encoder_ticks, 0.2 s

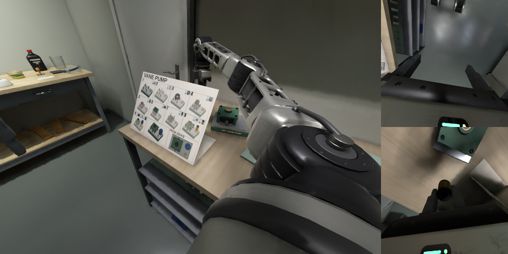R joints 96 61 -78 36 -103 103 100, 451 -617 174, -1 -1 -100, -80 60 0, 32. L joints 108 18 -76 90 -71 109 -103, 401 40 288, 0 0 -100, 0 100 0, 110. Torso joints 428. Base. Head -52 36. Camera 93 -68 437, 50 -64 -59, -79 -62 0
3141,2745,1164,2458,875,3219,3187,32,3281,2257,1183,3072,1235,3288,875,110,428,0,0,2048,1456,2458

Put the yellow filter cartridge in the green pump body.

3140,2748,1165,2459,876,3217,3185,22,3281,2256,1182,3073,1234,3287,877,110,428,-2,0,2000,1457,2458
